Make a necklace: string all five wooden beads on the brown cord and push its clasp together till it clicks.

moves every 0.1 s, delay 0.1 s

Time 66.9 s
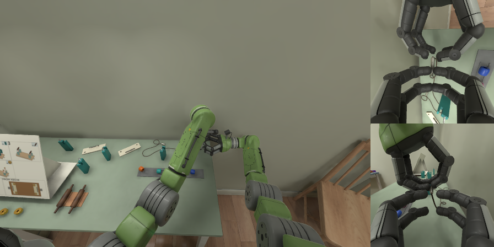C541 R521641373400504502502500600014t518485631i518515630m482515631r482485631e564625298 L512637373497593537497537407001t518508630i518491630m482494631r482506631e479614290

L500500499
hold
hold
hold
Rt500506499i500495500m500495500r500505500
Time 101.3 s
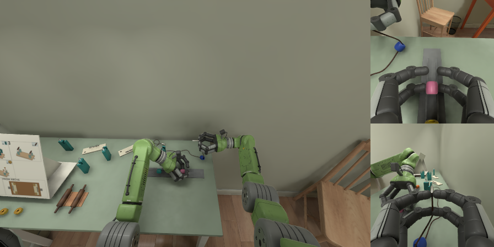C541 R515641373400504502502500600001t518492631i518509631m482505630r482495630e561626297 L501661344573568497496500400014t518515630i518486630m482482631r482518631e451631269

Lm500505499
Lr500495499
L501498499
L501492500m500505498
L501484502m500506497r500494498
L501478510
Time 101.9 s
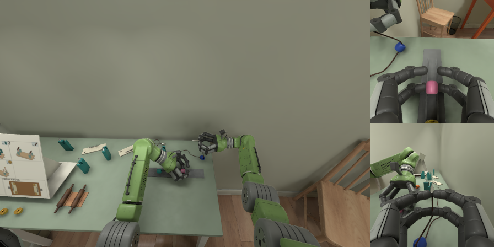C541 R515641373400504502502500600001t518492631i518509631m482505630r482495630e562626297 L501660344573568497496500400015t518515631i518484630m482483632r482517632e451631270

L501475519500499501500m500506497r500494497
L502470527m500506497
L502467532
L503465535501499501500m500507497r500494497
Re500498502 L505467536501499502500r500493497e504476539
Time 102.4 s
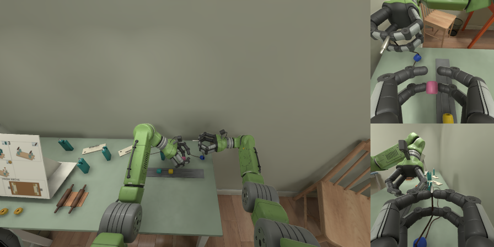C541 R515641373400504502502500600001t518492631i518509631m482505630r482495630e561626297 L502646355573569497497499400015t518515631i518484630m482483631r482517631e452622282

L508475534
R500499498 L510483530501499501500r500493496
L511491520m500507496
L510496510m500508496
L506499502
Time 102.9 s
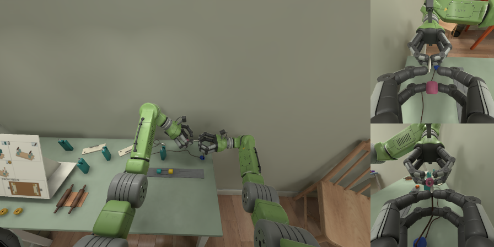C541 R515641372400504502502500600001t518492631i518509631m482505630r482495630e561626296 L506634372571570498497500400015t518515631i518484630m482483631r482517631e455611298

hold
L499500499500499500500m500508496r500492496
L499500499
hold
Lm500509496
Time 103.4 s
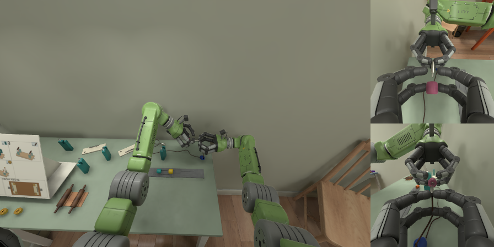C541 R515641372400504502502500600001t518492631i518509631m482505630r482495630e561626297 L508635373571571499498500400015t518515631i518484630m482483631r482517631e456611299

hold
L502499498500501499500
L505500498500502498500r500491496
L508500499500502498500
L509500499
L509500498
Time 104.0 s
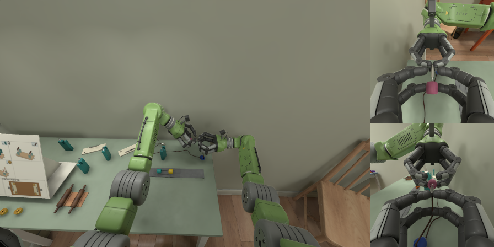C541 R515641372400504502502500600001t518492631i518509631m482505630r482495630e561626297 L510635373572569497496500400015t518515631i518484630m482483631r482517631e456611300

L510499498m500510495
L510499498
L510499499r500490496
L509500499
L509499498
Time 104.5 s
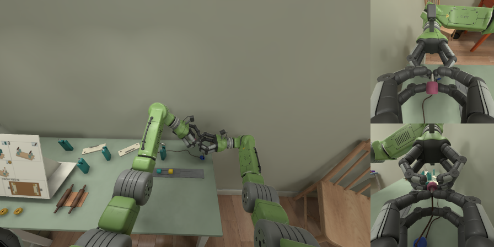C541 R515641372400504502502500600001t518492631i518509631m482505630r482495630e561626297 L516635373572569497496500400015t518515631i518484630m482483631r482517631e459611300

L506499498
hold
L500499499m500511495
hold
hold
Lt500506500i500494500m500504496r500496496
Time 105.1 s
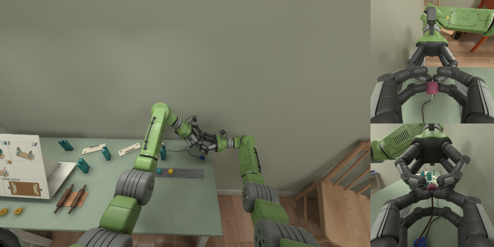C541 R515641372400504502502500600001t518492631i518509631m482505630r482495630e561626297 L518635372572569497496500400015t518515631i518484630m482484631r482517631e460610300

Lt500507500m500503496r500497496
Lm500502496r500498496
Lm500501497r500499497
Lm500500499r500500498
Lm500499500r500500499
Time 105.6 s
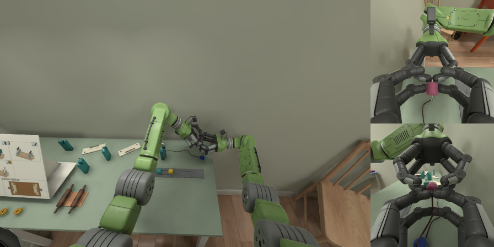C541 R515641372400504502502500600001t518492631i518509631m482505630r482495630e561626297 L518635372572569497496500400028t518522631i518479630m482483628r482518628e460610300

Lr500501501
Lm500498501r500501501
Lm500498501r500502502
Lm500497502r500502502
L498499499501500501500r500503502
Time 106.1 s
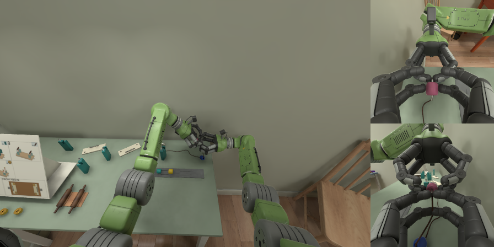C541 R515641372400504502502500600001t518492631i518509631m482505630r482495630e561626297 L518635372572569497496500400028t518522631i518478630m482481629r482519629e460610300

L496499498502499503500
L493500498504498507500m500499501
L489501497506498512500
L487500497507497514500
L487500497507497515500
